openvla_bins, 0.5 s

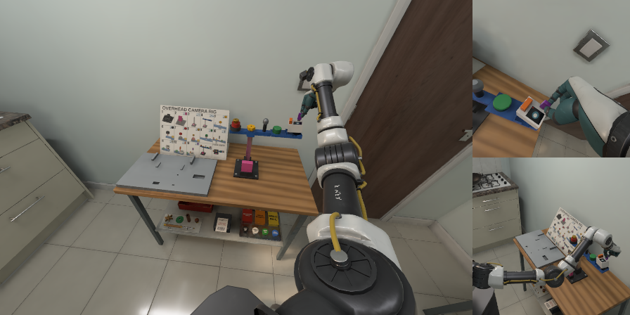R 309 -202 734, -16 75 64, 13 -63 76, 0, tips 17 39 123, 16 58 124, 6 45 63, -10 43 56, -22 41 51. Base. Head -41 36. Camera 645, 5 -77 -64

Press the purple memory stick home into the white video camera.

123 128 126 129 122 124 0 128 128 128 128 128 128 128 128 128 128 128 128 128 128 128 128 128 128 128 128
